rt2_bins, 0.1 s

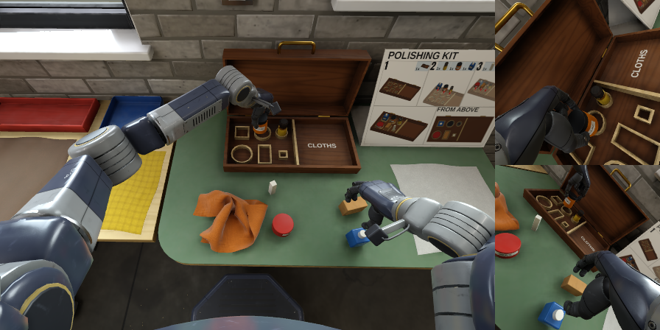R 309 -277 112, 0 0 -100, 97 23 0, 56, tips 15 11 124, 24 82 126, 6 82 125, -10 40 66, -22 39 60. L 625 -46 93, -1 0 -100, -82 58 1, 26, tips 15 -18 124, 15 -73 125, 6 -45 62, -10 -43 56, -22 -42 51. Base. Head 0 59. Camera 101 -2 676, 52 0 -86, 0 -100 0

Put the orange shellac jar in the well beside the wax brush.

0 119 123 125 128 128 127 106 128 128 128 128 128 128 128 128 128 128 128 128 128 128 128 129 126 127 128 128 127 228 128 128 128 128 128 128 128 128 128 128 128 128 128 128 128 128 128 128 128 128
